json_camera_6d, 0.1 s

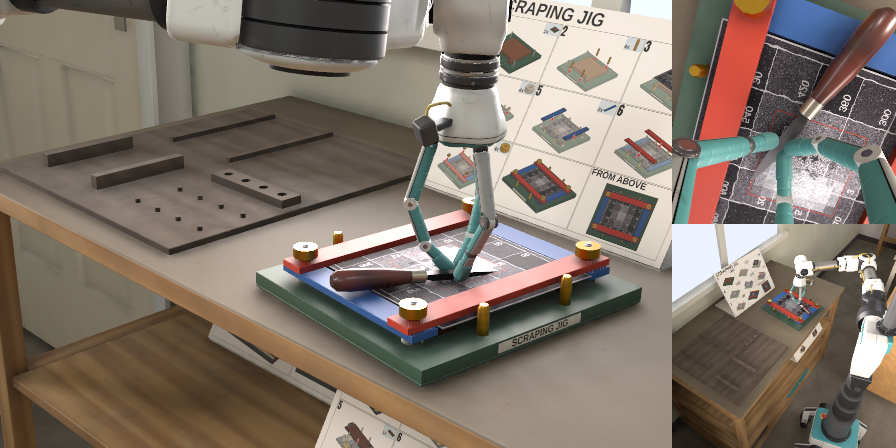R 128 46 1156, -3 94 35, -42 -33 85, 5, tips 0 -12 199, 2 5 198, -7 5 198. Base. Camera 508, 0 -93 -36
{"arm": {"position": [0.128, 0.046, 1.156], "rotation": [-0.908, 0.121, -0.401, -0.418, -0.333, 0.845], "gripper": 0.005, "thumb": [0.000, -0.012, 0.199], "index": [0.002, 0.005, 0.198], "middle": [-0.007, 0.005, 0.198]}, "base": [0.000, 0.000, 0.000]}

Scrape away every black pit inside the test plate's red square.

{"arm": {"position": [0.096, 0.032, 1.203], "rotation": [-0.628, 0.248, -0.738, -0.778, -0.223, 0.587], "gripper": 0.000, "thumb": [0.000, -0.006, 0.198], "index": [-0.003, -0.001, 0.196], "middle": [-0.002, 0.002, 0.197]}, "base": [0.000, 0.000, 0.000]}
